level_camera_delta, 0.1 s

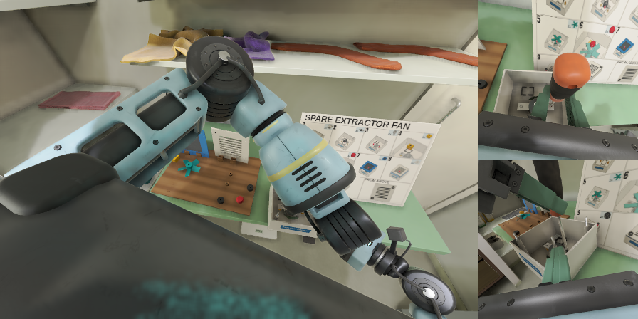R 257 469 186, -57 25 78, 80 -1 59, 0. L 227 408 239, 26 68 69, 94 0 -35, 26. Base. Camera 1418, 0 74 67, 100 0 0

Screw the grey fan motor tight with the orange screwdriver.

R500504500499500500500 L499507502499518501474 B500500500
